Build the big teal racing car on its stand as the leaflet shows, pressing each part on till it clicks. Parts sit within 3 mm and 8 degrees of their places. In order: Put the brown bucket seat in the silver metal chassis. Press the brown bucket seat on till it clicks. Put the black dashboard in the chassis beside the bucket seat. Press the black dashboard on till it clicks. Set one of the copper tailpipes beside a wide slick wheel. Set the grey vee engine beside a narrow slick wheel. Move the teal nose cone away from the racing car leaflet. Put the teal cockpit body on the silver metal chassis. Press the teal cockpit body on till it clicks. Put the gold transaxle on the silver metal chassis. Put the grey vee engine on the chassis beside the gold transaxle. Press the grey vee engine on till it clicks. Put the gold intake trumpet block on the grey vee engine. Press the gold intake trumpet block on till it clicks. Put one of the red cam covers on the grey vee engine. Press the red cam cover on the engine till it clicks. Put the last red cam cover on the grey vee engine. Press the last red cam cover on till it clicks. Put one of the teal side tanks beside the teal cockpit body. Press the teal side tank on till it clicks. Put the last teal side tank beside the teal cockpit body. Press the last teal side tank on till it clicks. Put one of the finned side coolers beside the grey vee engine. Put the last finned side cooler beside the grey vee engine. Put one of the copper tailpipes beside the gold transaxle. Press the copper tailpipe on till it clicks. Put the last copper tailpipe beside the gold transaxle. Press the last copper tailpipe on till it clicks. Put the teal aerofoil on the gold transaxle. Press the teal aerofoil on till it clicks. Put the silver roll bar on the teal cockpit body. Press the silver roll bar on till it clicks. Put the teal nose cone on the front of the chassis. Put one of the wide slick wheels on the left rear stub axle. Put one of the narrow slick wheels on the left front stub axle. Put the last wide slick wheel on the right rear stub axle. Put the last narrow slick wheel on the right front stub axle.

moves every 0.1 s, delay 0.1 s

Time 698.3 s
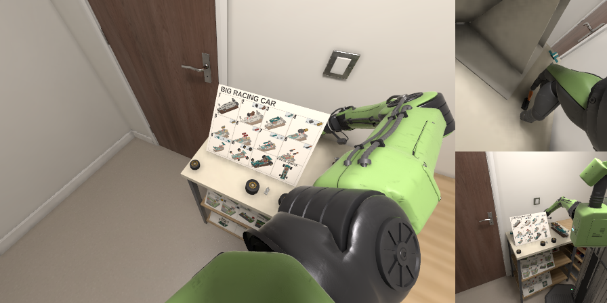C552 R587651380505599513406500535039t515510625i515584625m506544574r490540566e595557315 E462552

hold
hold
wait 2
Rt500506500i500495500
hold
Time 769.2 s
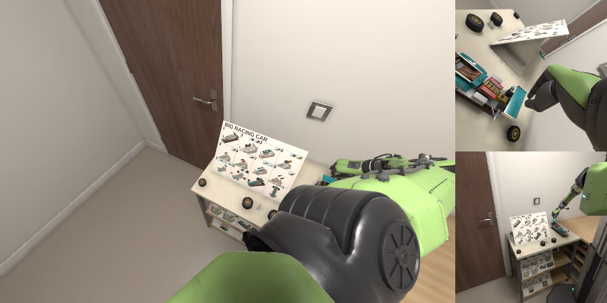C552 R626671348513596524411500546000t515537624i516557626m506544574r490540566e605578290 E462552

B500500470
R502500498 B500500453
B500500440
B500500432
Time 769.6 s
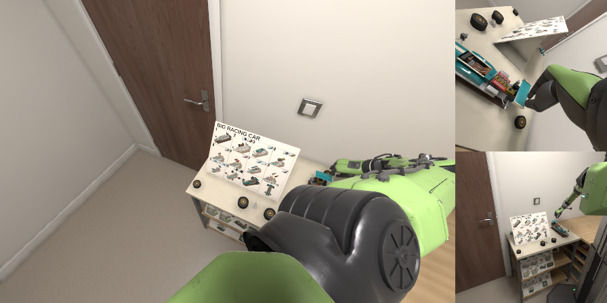C552 R627671348513596524411500546000t515537624i516557626m506544574r490540566e607578287 E462552

R501500499 B500500430
B500500434
R499500500 B500500442
B500500454
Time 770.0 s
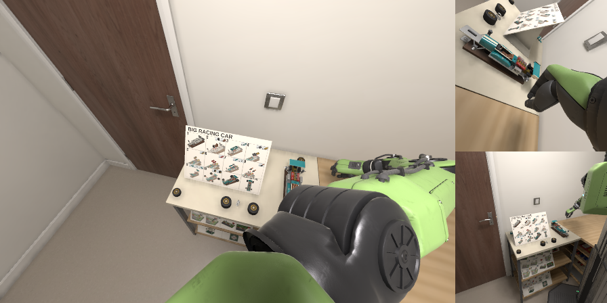C552 R627671348513596524411500546000t515537624i516557626m506544574r490540566e606578288 E462552

B500500470
R498500501
R497499502
R498499502
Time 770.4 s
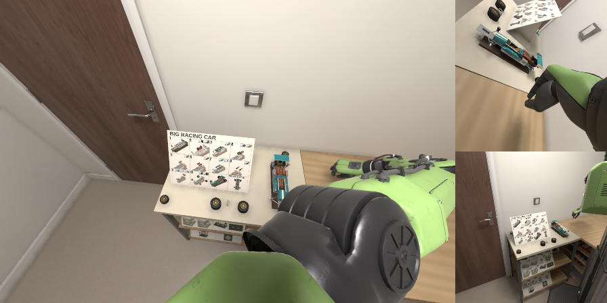C552 R626671348512596524411500546000t515537624i516557626m506544574r490540566e605578290 E462552

hold
hold
R499499501
R492495508500496500500t500491500i499509499
